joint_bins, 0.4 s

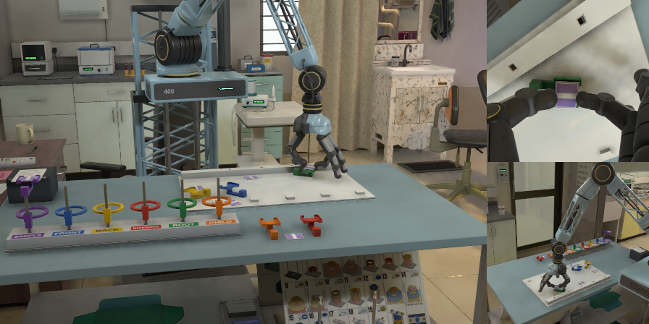R joints -21 44 17 116 -29 24 11, 536 332 39, 0 0 -100, 65 76 0, 23, tips 0 -26 158, 30 98 175, 0 20 160, -30 95 177. Torso joints 603. Base. Camera 2092 -330 524, -93 26 -27, 27 96 -1

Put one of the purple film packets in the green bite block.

126 131 126 127 127 125 129 14 128 129 128 128 128 128 128 127 127 128 128 128 128 128 128 128
